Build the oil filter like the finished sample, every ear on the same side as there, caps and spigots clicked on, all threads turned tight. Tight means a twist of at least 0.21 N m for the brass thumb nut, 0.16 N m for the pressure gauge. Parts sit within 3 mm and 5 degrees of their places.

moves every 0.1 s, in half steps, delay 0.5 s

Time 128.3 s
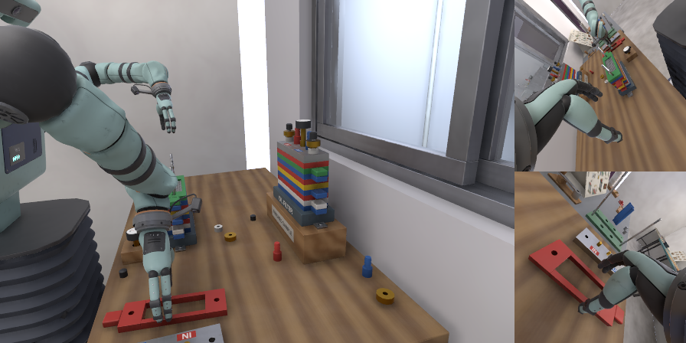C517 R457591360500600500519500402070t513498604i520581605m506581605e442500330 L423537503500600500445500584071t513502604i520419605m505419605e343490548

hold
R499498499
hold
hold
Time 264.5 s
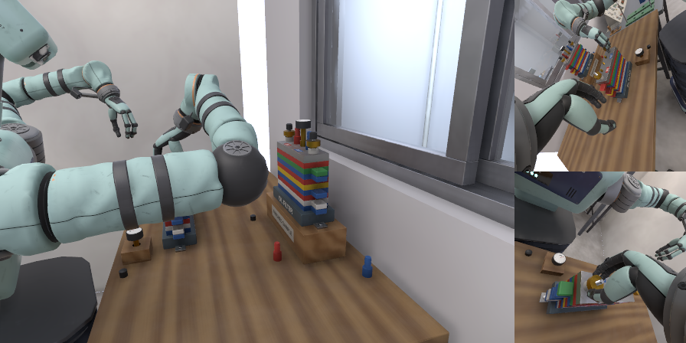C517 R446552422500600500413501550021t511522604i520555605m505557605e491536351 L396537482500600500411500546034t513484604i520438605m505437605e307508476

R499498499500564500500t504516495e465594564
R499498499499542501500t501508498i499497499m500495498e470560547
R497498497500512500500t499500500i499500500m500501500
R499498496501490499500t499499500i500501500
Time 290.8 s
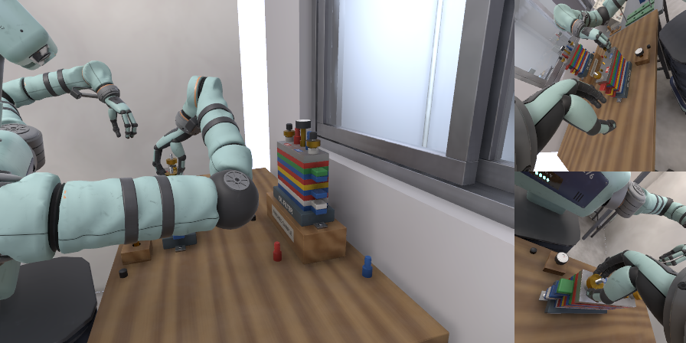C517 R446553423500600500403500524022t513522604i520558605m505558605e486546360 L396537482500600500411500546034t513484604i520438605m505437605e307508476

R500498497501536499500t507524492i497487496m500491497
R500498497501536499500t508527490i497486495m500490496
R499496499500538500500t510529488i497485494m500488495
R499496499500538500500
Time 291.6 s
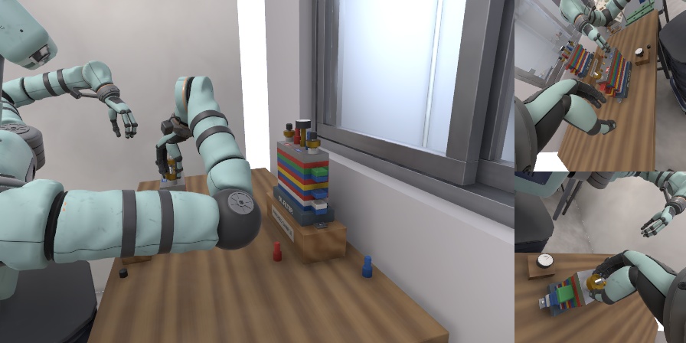C517 R446553423500600500426500567018t507524604i521555605m505556605e487553355 L396537482500600500411500546034t513484604i520438605m505437605e307508476

R500496497500514500500
R499496496501514499500t520528487i496485494
R497496497501514499500
R497496497500514500500t521527487i495482493
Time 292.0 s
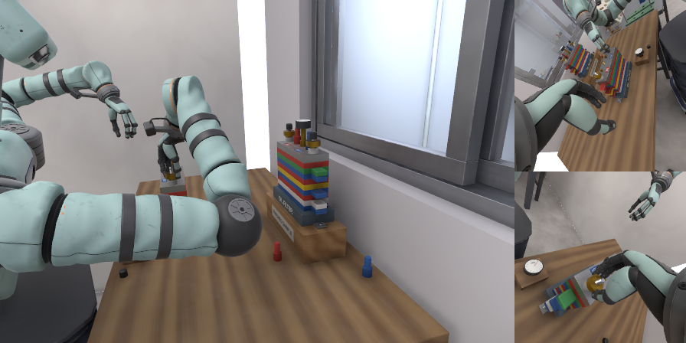C517 R446553423500600500446500584017t504525603i522554605m506556605e487554354 L396537482500600500411500546034t513484604i520438605m505437605e307508476

R493496493500512500500m500494497
R489494492500512500500
R489494492500512500500
R490496493500512500500
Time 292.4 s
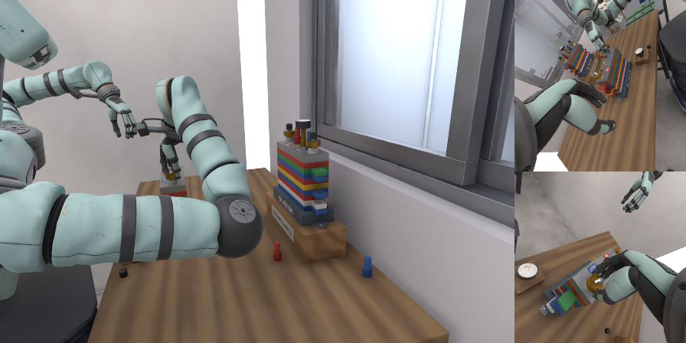C517 R447553423500600501455499589015t505527603i521556605m505553604e488554353 L396537482500600500411500546034t513484604i520438605m505437605e307508476

R490496493500512500500
R490494493500512500500
hold
hold
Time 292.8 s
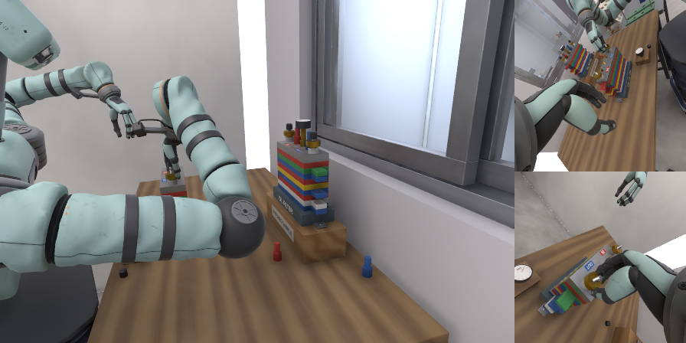C517 R448553423500600501463499593014t507527603i519556605m505551603e488553353 L396537482500600500411500546034t513484604i520438605m505437605e307508476

R496496496
hold
Rt519526488i498481493m499496499
hold
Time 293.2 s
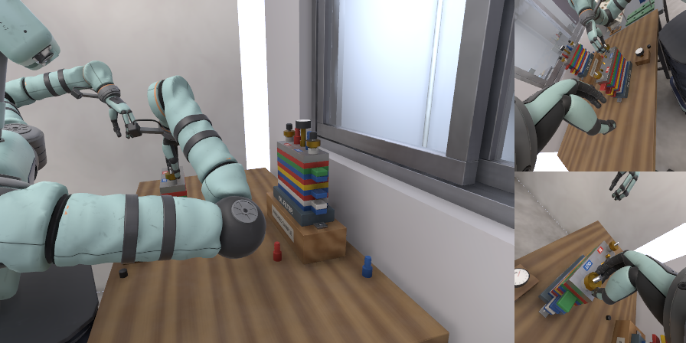C517 R448553423499600501471499596013t506528602i519556605m505551603e488553353 L396537482500600500411500546034t513484604i520438605m505437605e307508476

Rt516522490i498483494
Rt508509497i499493498m500499499
Rt500499500i499500500m501502500
Rt500499500i499501500m501503500
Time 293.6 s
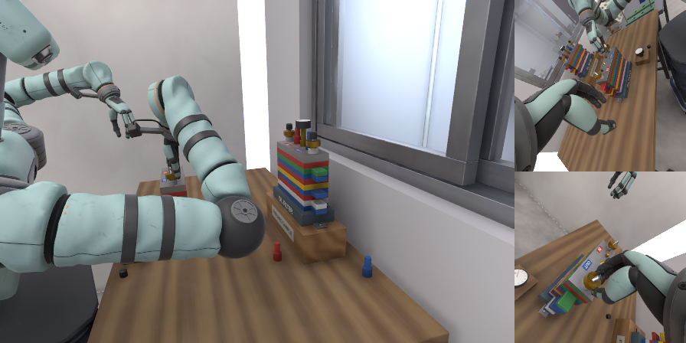C517 R448553423499600501471499596012t507528602i519556605m505551603e488553353 L396537482500600500411500546034t513484604i520438605m505437605e307508476

Rt501498500i499501500m501503500
Rt501498500i500502500m501504501
Rt502495500i500504500m501507501
Rt505487501i501510500m500514502
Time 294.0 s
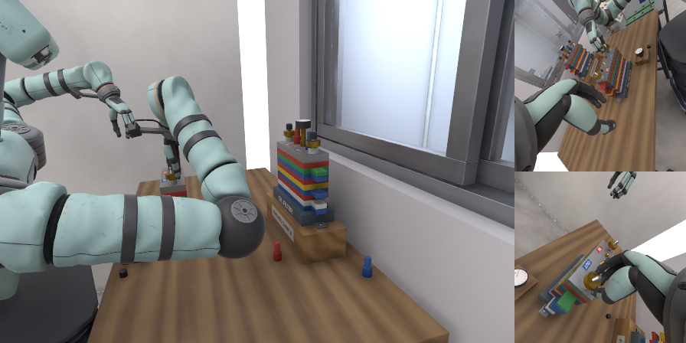C517 R448553423499600501472499596014t506527603i520557605m504550602e488553353 L396537482500600500411500546034t513484604i520438605m505437605e307508476

Rt508486502i501507500m500513502
Rt507490501i501503500m500507501
Rt503497501i500499500
Rt501501500
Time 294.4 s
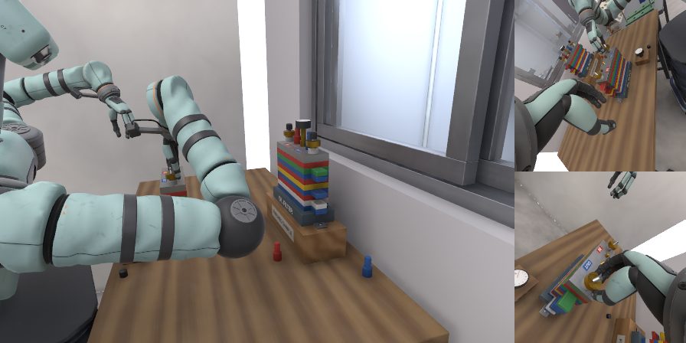C517 R447553423500600501472499596021t505523602i519560605m505555603e488553353 L396537482500600500411500546034t513484604i520438605m505437605e307508476

Ri500499500
Rm500500501
hold
R500496497
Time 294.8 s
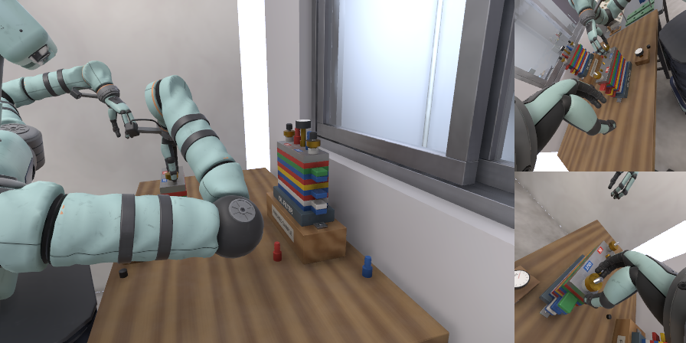C517 R447553423499600500472499596042t513511604i520566605m505566605e488553353 L396537482500600500411500546034t513484604i520438605m505437605e307508476

R496476496500498500500
R492454492500494500500t500502501i500498500m500498500
R489448486500472500500t500505501i500495500m500494500
R486452480499448499500t500505500i500495500
R484466476500434500500t500502500i500499500m500499500
R484480473500428500500t500511498i500495499m500495498
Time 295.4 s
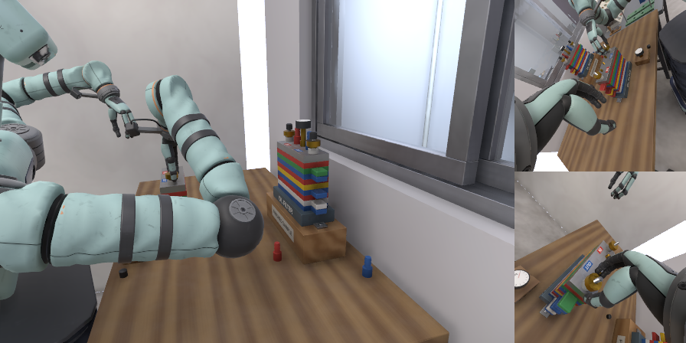C517 R447551423500600500471499596040t513512604i520566605m505566606e488552354 L396537482500600500411500546034t513484604i520438605m505437605e307508476

R484488473500428500500t500501500i500499500m500499500
R484490473500428500500t500509498i499495499m500495499
R483490475500428500500t500497500i500501500m500501500
R483488475500428500500m500502500e493474518
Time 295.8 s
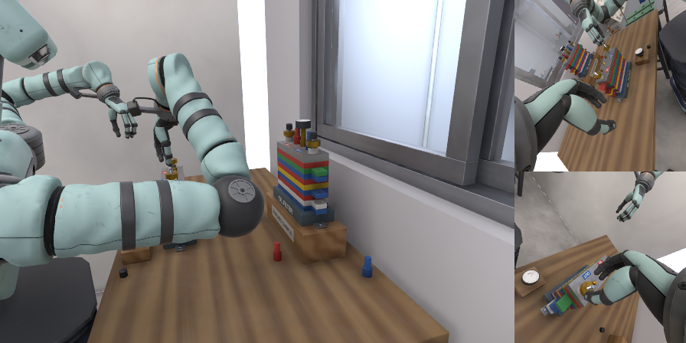C517 R444542420500600500441500581031t513517605i520561605m505561606e488546356 L396537482500600500411500546034t513484604i520438605m505437605e307508476

R484488473499428499500e493470521
R484490473499430499500
R484490473500428500500
R484490473500428500500
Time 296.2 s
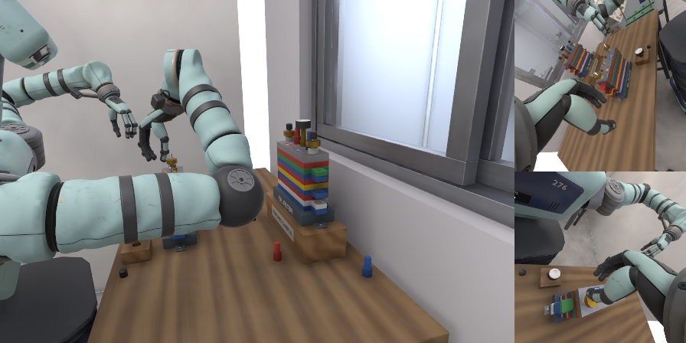C517 R441540414500600500407500537021t513523604i519558605m505557605e488541358 L396537482500600500411500546034t513484604i520438605m505437605e307508476

R483502475500428500500
R483514475500428500500
R484528473500428500500
R484540473501428499500
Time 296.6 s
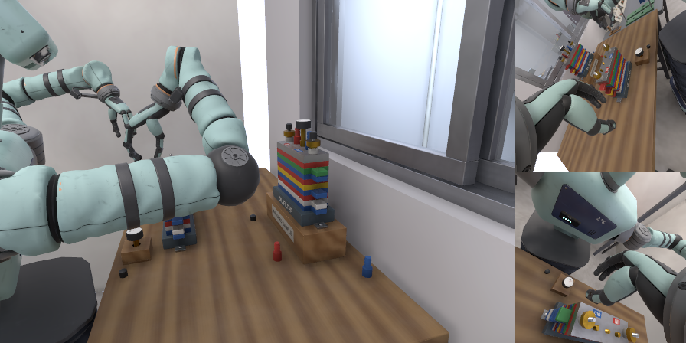C517 R438538409500600500401500483028t513519604i520560605m505560605e487533362 L396537482500600500411500546034t513484604i520438605m505437605e307508476

R484548473501428499500
R484552473500428500500
R483552475500428500500
R483552475500428500500
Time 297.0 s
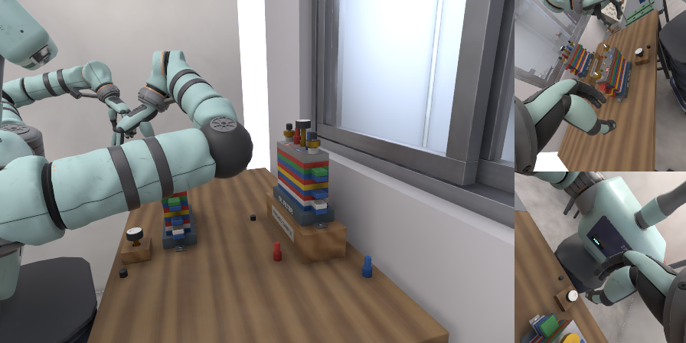C517 R434541404500600500425500434028t513519604i520560605m505560605e484524364 L396537482500600500411500546034t513484604i520438605m505437605e307508476

R484552473501428501500e480486523
R484552473501430501500
R484552473500430500500
R484552473500428500500
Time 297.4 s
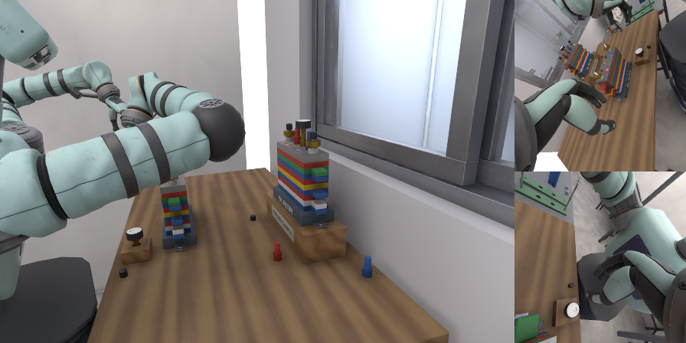C517 R431553399500600500470500405028t513519604i520560605m505560605e481518368 L396537482500600500411500546034t513484604i520438605m505437605e307508476

R484554476500430500500
R484556476500432500500
R489554480501448501500
R493548487501470501500
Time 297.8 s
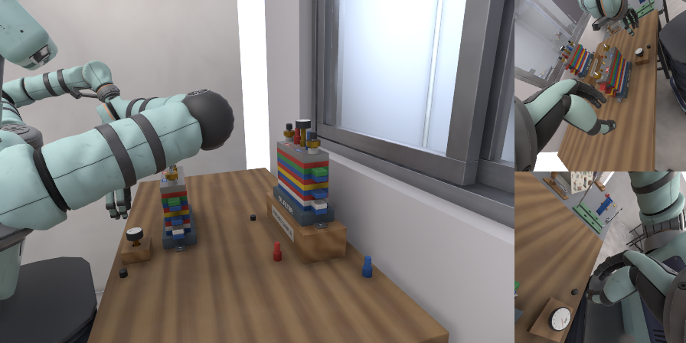C517 R427566393500600500524500403028t513519604i520560605m505560605e476515373 L396537482500600500411500546034t513484604i520438605m505437605e307508476

R496530493500488500500
hold
hold
R500496497501500501500
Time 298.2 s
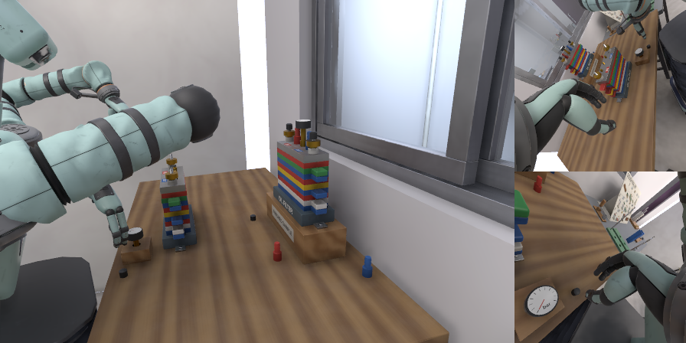C517 R424578389500600500567500426028t513519604i520560605m505560605e471515379 L395537482500600500411500546034t513484604i520438605m505437605e307508476

hold
hold
R503514500e501516501
R504530501500500497500e503528506
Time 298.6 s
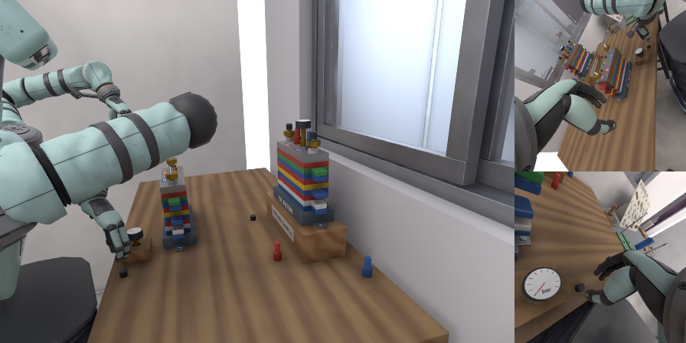C517 R424583388500600499571500430028t513519604i520560605m505560605e470517381 L396537482500600500411500546034t513484604i520438605m505437605e307508476

R503534500e503528506
R501532499e500524506
R500528497
R500524497
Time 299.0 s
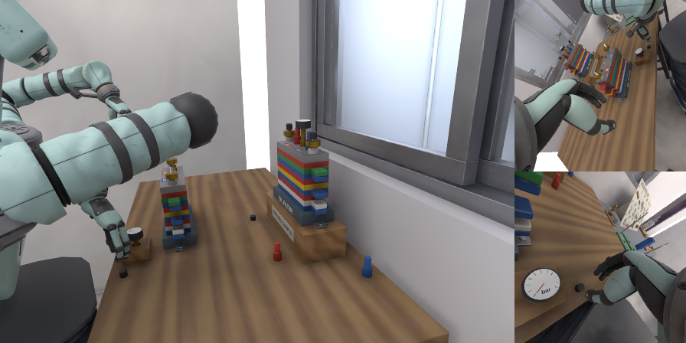C517 R424584388499600500571500430028t513519604i520560605m505560605e470518381 L396537482500600500411500546034t513484604i520438605m505437605e307508476

R500514497
hold
hold
hold
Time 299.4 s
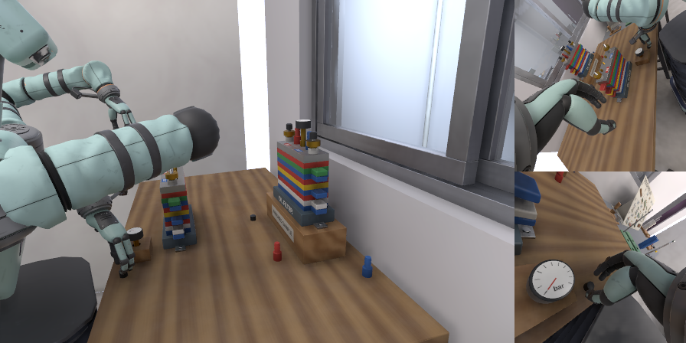C517 R425592388500600500571499430028t513519604i520560605m505560605e470524382 L396537482500600500411500546034t513484604i520438605m505437605e307508476

hold
R499498499t500504500i500496500m500496500
R499500499
Rm500496500
Rt500503500i500496500m500496500
Rm500496500
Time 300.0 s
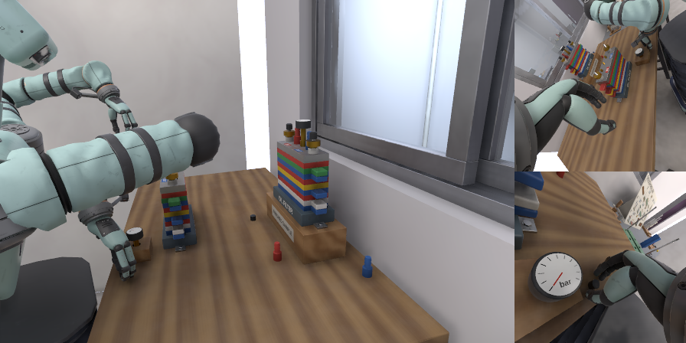C517 R425594388500600500571500430028t513519604i520560605m505560605e470526383 L396537482500600500411500546034t513484604i520438605m505437605e307508476

Rt499503500i500496500m500496500
Ri500496500m500496500
Rt500503500i500496500m500496500
R500494497t500503500i500496500m500495500
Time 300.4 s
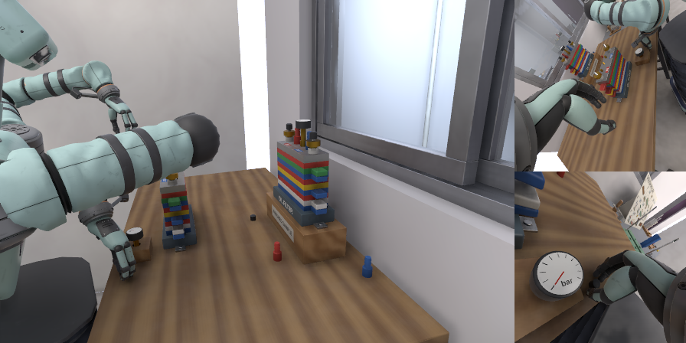C517 R425594389500600500571500430020t513523604i520555605m505555605e470526383 L396537482500600500411500546034t513484604i520438605m505437605e307508476

R500488497t500499500i500496500m500497500
R500472497t500499500i500499500m500499500
R500452497t501505499m500499499
R499422499t501511497i499499499m500497498
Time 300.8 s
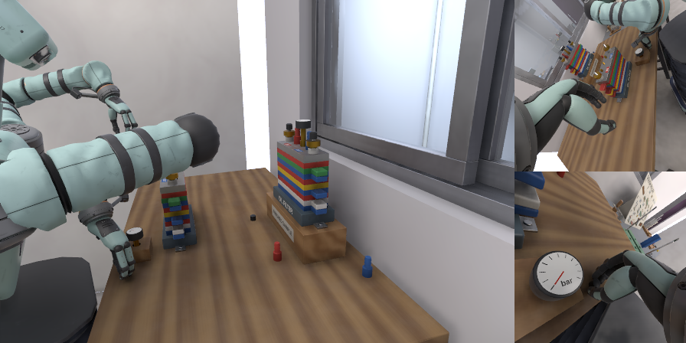C517 R425594389500600500571500430012t513525604i520551605m505551605e470526383 L396537482500600500411500546034t513484604i520438605m505437605e307508476

R500400503t501513497i499496499m500496498
R511392517t501510497i499495498m500495498
R523394534i499494498e492406460
R534406554m499494498e483414463
